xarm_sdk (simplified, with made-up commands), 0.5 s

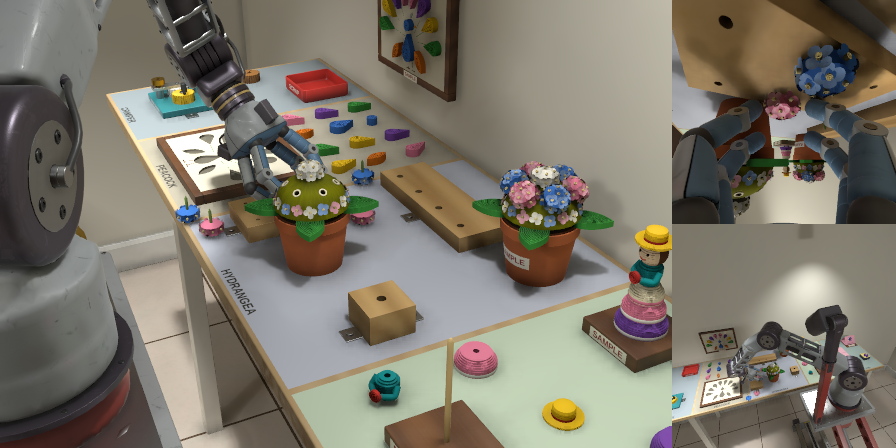R 653 418 54, 34 -61 -71, 86 50 -1, 40, tips 19 -28 147, 18 28 146, -18 29 147, -18 -28 147. Base. Camera 304 -577 585, 33 81 -48, 92 -39 -4
arm.set_servo_cartesian([653.0, 418.3, 54.0, -178.9, 44.5, 121.0])
arm.set_gripper_position(273)
arm.move_thumb(18.9, -28.2, 147.0)
arm.move_index(18.4, 28.3, 146.5)
arm.move_middle(-18.4, 28.8, 147.0)
arm.move_ring(-18.4, -28.3, 146.9)
base.move(0.0, 0.0, 0.0)

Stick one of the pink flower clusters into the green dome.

arm.set_servo_cartesian([653.4, 417.2, 51.4, -178.9, 44.4, 121.0])
arm.set_gripper_position(132)
arm.move_thumb(18.9, -22.3, 147.0)
arm.move_index(18.4, 24.1, 147.2)
arm.move_middle(-18.4, 22.8, 147.0)
arm.move_ring(-18.4, -22.3, 146.9)
base.move(-0.1, 0.0, 0.0)
